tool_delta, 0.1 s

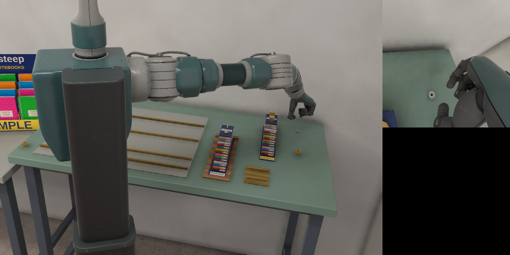R 451 708 1406, -2 100 -1, 85 2 52, 15, tips 17 26 107, 18 68 108, 6 44 74, -10 40 66, -21 39 59. Base. Camera 768, 2 48 88, 100 -4 0

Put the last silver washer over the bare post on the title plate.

R501517530498501498501t500500500m500500500r500500500l500500500 B500500500
